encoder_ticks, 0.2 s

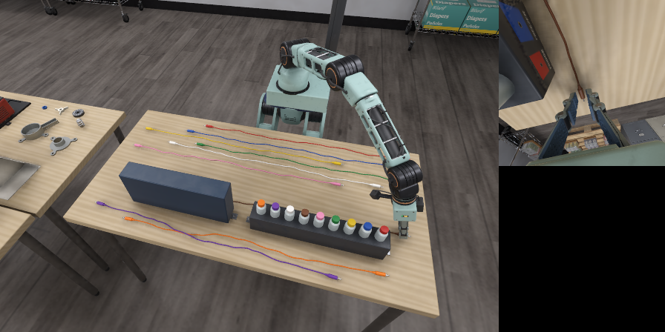R joints -32 67 8 51 9 52 -61, 576 478 36, 0 31 -95, -100 0 0, 22. Torso joints 330. Base. Camera 1171 133 936, -63 -19 -75, -26 96 -3
1682,2812,2142,2625,2152,2640,1359,22,330,0,0,2048

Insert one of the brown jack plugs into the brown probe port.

1683,2824,2143,2624,2151,2629,1356,22,330,0,0,2048
